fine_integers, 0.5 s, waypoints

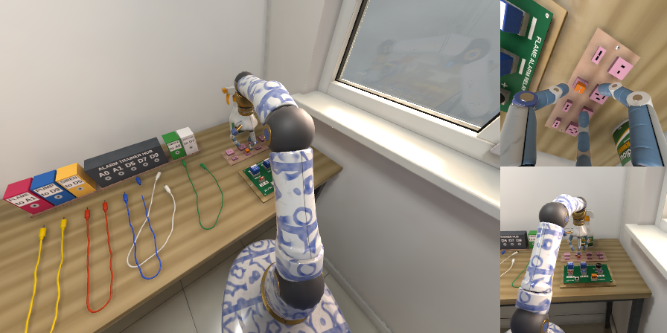R 582 -13 931, 0 1 -100, 95 30 0, 52, tips 0 -34 146, 29 17 147, -30 17 146. Camera 17 129 1398, 66 -19 -73, -27 -96 0
58172,-1301,93054,-18500,-25318,-62,5243,0,-3408,14647,2947,1698,14656,-2982,1745,14607

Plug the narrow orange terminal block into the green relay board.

58470,-1133,91984,-18521,-25358,-146,5247,0,-3466,14648,2969,1757,14594,-3049,1693,14598
